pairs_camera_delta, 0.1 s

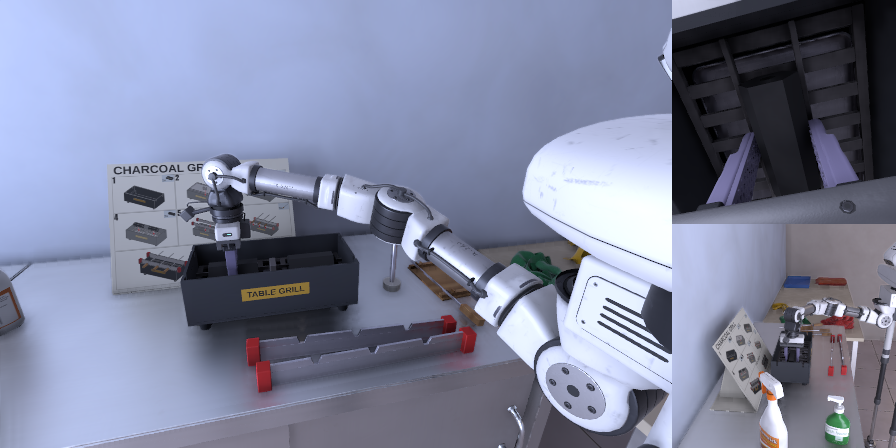R -235 101 776, -1 93 36, -24 -35 90, 44. Base. Camera 479, 1 -93 -36

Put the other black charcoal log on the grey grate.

position x=+0 y=+1 z=+0 rotation rx=-0.2 ry=+0.0 rz=+0.0 grip=+14
